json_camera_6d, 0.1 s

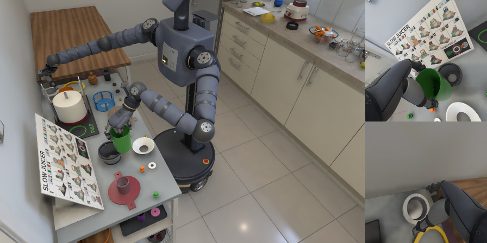R -851 -226 1496, -4 72 70, -95 -25 20, 96, tips 15 -12 123, 24 105 124, 6 106 125, -10 40 66, -22 39 59. L -280 47 1051, -3 72 69, 80 -40 45, 80, tips 15 1 125, 24 -94 126, 6 -93 125, -10 -41 57, -22 -41 52. Base. Camera 1718, 4 -72 -69
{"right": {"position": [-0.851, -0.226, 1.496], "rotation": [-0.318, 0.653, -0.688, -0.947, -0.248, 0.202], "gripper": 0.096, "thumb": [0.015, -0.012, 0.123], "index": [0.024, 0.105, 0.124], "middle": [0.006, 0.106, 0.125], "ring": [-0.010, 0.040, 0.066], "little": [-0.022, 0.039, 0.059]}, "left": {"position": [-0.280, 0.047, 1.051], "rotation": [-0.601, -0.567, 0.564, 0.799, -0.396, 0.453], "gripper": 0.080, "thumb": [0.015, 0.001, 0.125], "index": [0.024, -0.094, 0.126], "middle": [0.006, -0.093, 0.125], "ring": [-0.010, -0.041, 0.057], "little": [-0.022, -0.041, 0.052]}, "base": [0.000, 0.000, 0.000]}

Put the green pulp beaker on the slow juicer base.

{"right": {"position": [-0.851, -0.225, 1.496], "rotation": [-0.318, 0.653, -0.688, -0.947, -0.247, 0.203], "gripper": 0.096, "thumb": [0.015, -0.012, 0.123], "index": [0.024, 0.105, 0.124], "middle": [0.006, 0.106, 0.125], "ring": [-0.010, 0.041, 0.065], "little": [-0.021, 0.039, 0.059]}, "left": {"position": [-0.322, 0.022, 1.075], "rotation": [-0.499, -0.616, 0.610, 0.866, -0.320, 0.384], "gripper": 0.065, "thumb": [0.015, -0.020, 0.126], "index": [0.023, -0.082, 0.126], "middle": [0.006, -0.081, 0.124], "ring": [-0.010, -0.042, 0.057], "little": [-0.022, -0.042, 0.051]}, "base": [0.000, 0.000, 0.000]}
